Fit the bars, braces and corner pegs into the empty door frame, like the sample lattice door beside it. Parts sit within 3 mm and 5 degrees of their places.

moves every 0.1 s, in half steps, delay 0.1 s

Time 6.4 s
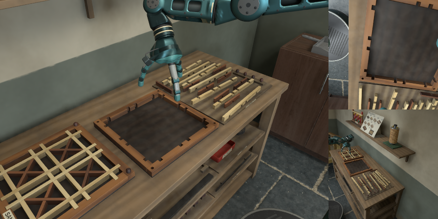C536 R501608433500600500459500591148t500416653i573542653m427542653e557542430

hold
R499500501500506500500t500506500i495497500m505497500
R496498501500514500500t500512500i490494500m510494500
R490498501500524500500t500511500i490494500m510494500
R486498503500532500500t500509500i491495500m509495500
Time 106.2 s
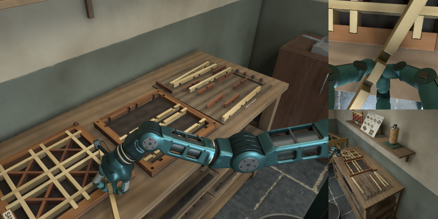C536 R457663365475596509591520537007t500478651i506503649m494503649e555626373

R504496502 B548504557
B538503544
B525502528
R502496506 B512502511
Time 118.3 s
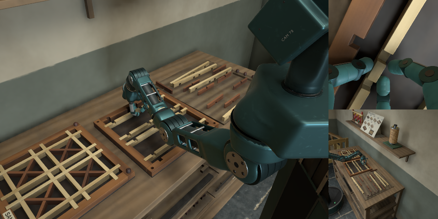C536 R469675487511598516570503429021t500476652i514508652m486508652e508640413

R466444478500492500500
R441464461500488500500
R421486448500484500500
R415500440500482500500
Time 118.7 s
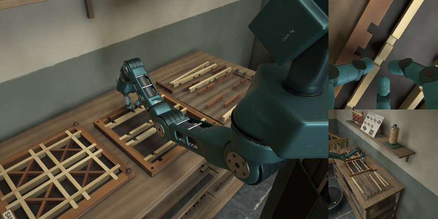C536 R462664483510598516573504432020t500477652i514508652m486508652e504635412

R417500437500482500500
R420500434500482500500
R422500431500482500500
R425500427500480500500
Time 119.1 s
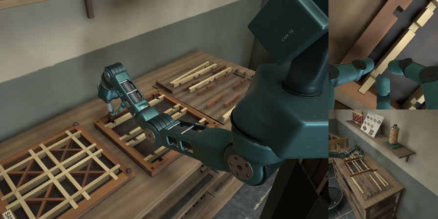C536 R445664470508598518582503442020t500477652i514508652m486508652e496635406

R428500427500480500500
R430500424500482500500
R431500422499482502500
R434500419499482502500
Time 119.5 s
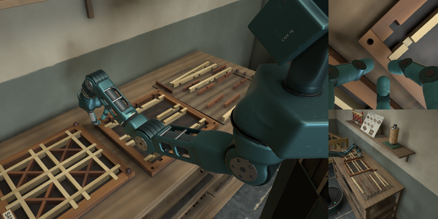C536 R429664455506598519589503454020t500477652i514508652m486508652e488635398

R439500419500482500500
R449500426500484500500
R459500439500486500500
R472500458500490500500
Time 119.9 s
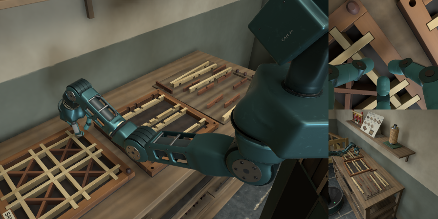C536 R416664438504598520594503466020t500477652i514508652m486508652e482635389

R481500469498494499500
R491500485
R497498495499498502500
hold
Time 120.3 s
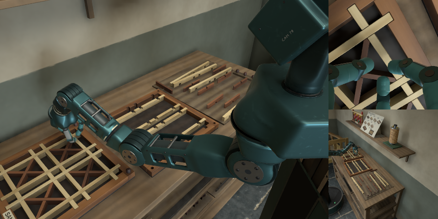C536 R412664431503598519596502471020t500477652i514508652m486508652e480634386

hold
hold
hold
R500502500
hold
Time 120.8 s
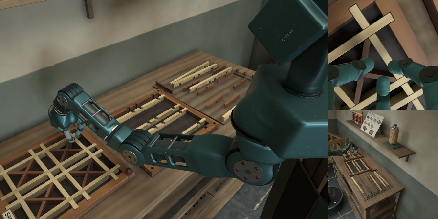C536 R412664431502598519596503471020t500477652i514508652m486508652e480635386

R500502500
hold
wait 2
B497500504
B488500514
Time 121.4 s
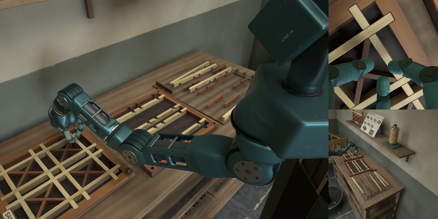C536 R412664431502598519596503471020t500477652i514508652m486508652e480635386

B475499527
R504494495 B462499536
B452499542
R506496500 B443499553
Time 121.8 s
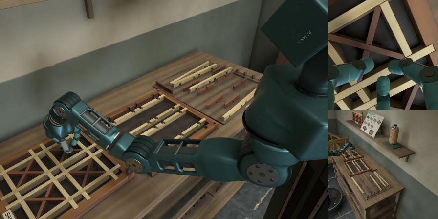C536 R413665416501598519598503481020t500477652i514508652m486508652e486635378

B438498563
R500500497 B435498569
R500498497 B436498570
B440498567
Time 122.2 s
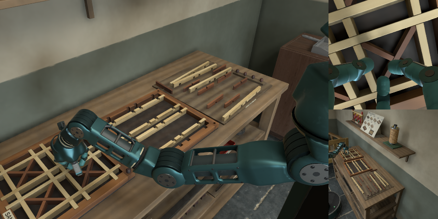C536 R429664389497598519600503499020t500477652i514508652m486508652e507635365

B447498563
B456499552
R496504502 B466500539
B479500524
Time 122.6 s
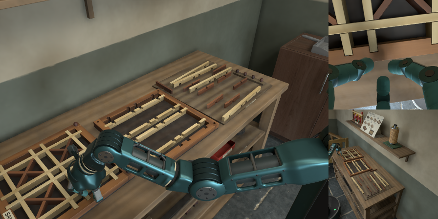C536 R447664366493598518598504517020t500477652i514508652m486508652e528635356

B491501510
R494504502 B492501495
B482501480
B468502465
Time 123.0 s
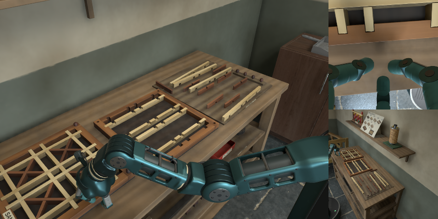C536 R452664363493598518598503520020t500477652i514508652m486508652e534635357

R510490509 B455503450
R509490509 B445504439
R505498504500502500500 B438504432
B435505429
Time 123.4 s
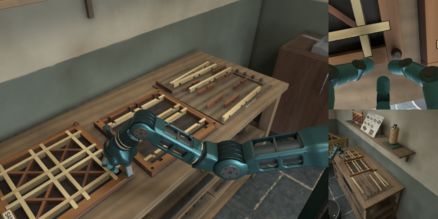C536 R469664396496598519600503507020t500477652i514508652m486508652e549635378

B434505427
B436505430
R500498500 B441504436
B449503445
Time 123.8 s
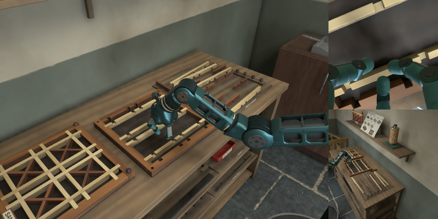C536 R504664441500598519599503485020t500477652i514508652m486508652e578635406

R496500496 B459503455
B471502468
R495502496 B484501484
R492504494500498500500 B497501495
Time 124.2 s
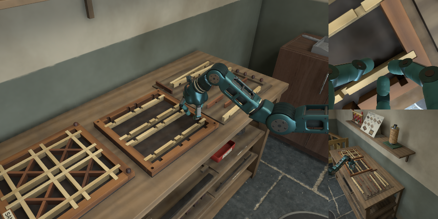C536 R533664466502598519596503471020t500477652i514508652m486508652e600635421

B507501490
B515501476
R499502504 B521500461
B528500449
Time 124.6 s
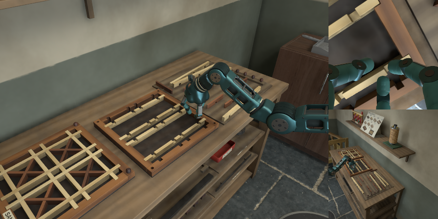C536 R532664468503598519595504470020t500477652i514508652m486508652e600635422

R502502504 B534499439
R499502502 B539498431
B544497423
R501500503500502500500 B547497418
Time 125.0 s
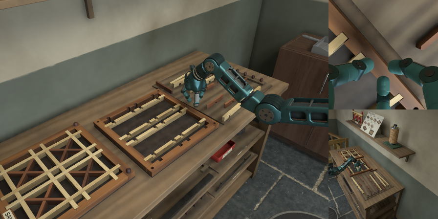C536 R534664492505598519589503456020t500477652i514508652m486508652e594635437

B550496414
B551495412
B552495413
B550495417
